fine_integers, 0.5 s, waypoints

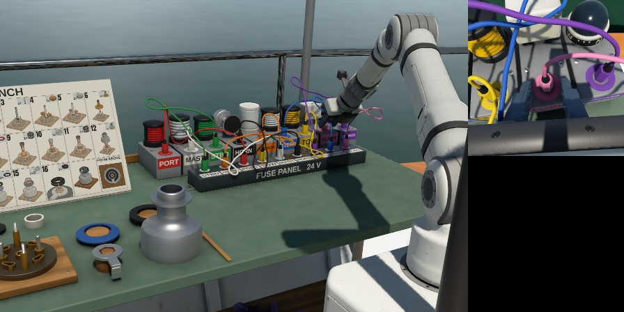R 820 -310 944, 71 -6 -71, -9 -100 0, 35. Camera -517 771 1429, 82 -46 -34, -48 -88 3
82007,-31046,94373,28685,-1387,11907,3542

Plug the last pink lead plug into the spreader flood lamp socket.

73172,-30526,103163,28885,-1281,11731,6162
